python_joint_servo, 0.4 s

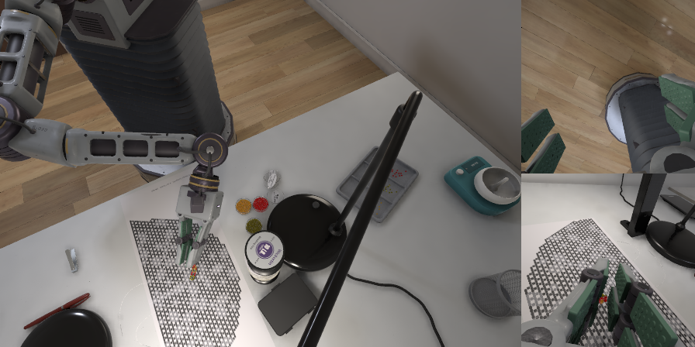R joints 45 74 -57 97 22 -101 -71, 527 -680 79, 2 -86 -51, -100 -2 -1, 11. L joints 96 48 -79 116 -80 102 -110, 466 141 233, 0 0 -100, 0 -100 0, 112. Torso joints 209. Camera 739 -773 691, -17 47 -87, 96 29 -4
right.servo_j([0.790, 1.299, -0.997, 1.693, 0.380, -1.761, -1.245])
right.gripper.move(0.011)
left.servo_j([1.667, 0.838, -1.372, 2.029, -1.392, 1.783, -1.925])
left.gripper.move(0.112)
torso.move(0.209)

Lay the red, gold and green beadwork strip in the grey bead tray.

right.servo_j([0.792, 1.301, -0.981, 1.717, 0.421, -1.787, -1.240])
